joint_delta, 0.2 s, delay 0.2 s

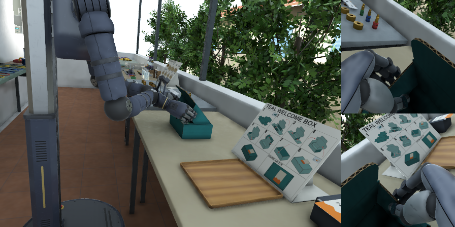R joints 13 13 -54 93 -54 -82 155, 547 -103 930, 87 17 -46, 24 -97 10, 0, tips 16 39 124, 21 54 127, 4 52 124, -12 48 121, -28 49 109. L joints 9 15 -46 95 -53 -65 148, 565 108 927, 83 -31 -47, -40 -91 -10, 22, tips 16 -30 124, 21 -68 125, 4 -65 126, -13 -65 122, -27 -67 109. Torso joints 826. Base. Camera 36 -1048 1234, 37 89 -28, 93 -35 11

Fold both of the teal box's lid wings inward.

R501499499498504503496500t499512495i499487496m500499499r500500500l500500500 L499501500501501500499497t500500500i500505500m500500500r500500500l500500500 B500500500
